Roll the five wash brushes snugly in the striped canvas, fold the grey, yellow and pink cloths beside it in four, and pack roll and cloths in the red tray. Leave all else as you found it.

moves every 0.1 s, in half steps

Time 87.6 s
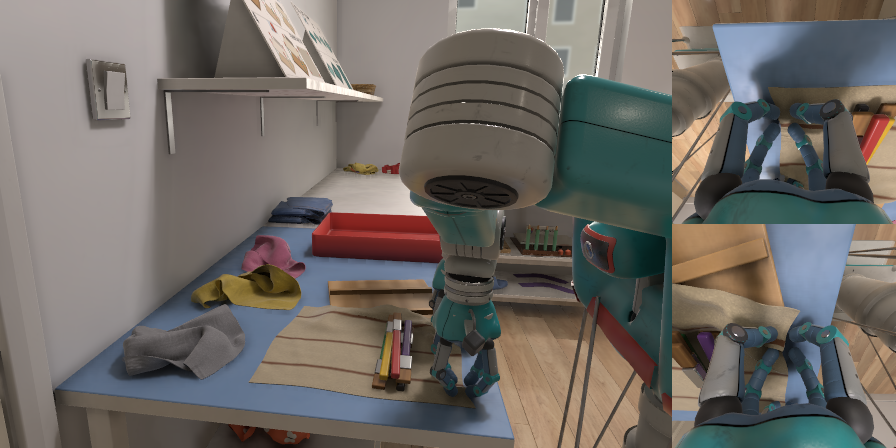C514 R552592426499600499558500419016t500484619i513500619m500513618r486500619e556490482 L544590389500600500418500443013t500515619i511500617m500489617r489500618e526503328

Rt500508497i488500494m500488495r513500494 Lt500492497i490500496m500510496r511500496
R503500499t500501501i499500501m500499501r502500501 Lt500500501i501500502m500499502r499500502
Rt500497503i504500504m500505505r497500503 Lt500514506i517500508m500484508r483500508
Rt500497503i505500504m500506504r496500503 Lt500511506i515500507m500486507r485500507
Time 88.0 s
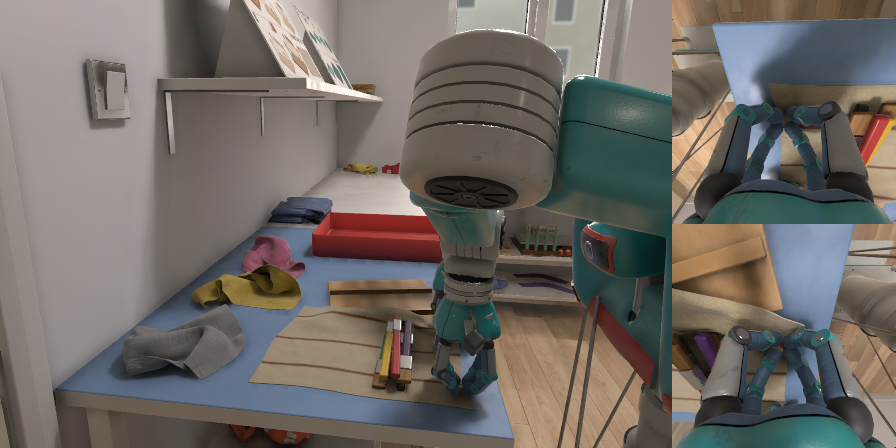C514 R552592426500600499558500419008t500488619i510500618m500509618r490500618e556491482 L544590389500600500418500443017t500517620i514500620m500486620r486500620e526503328

R501500498t500494503i507500503m500508504r493500503 L502498501i512500505
Rt500491504i511500504m500510504r490500504 Lt500505503
Rt500491504i511500504m500511504r489500504 Lt500505502m500497501r494500502
Rt500491504i511500504m500511504r490500504 Lt500505502m500497501r494500502
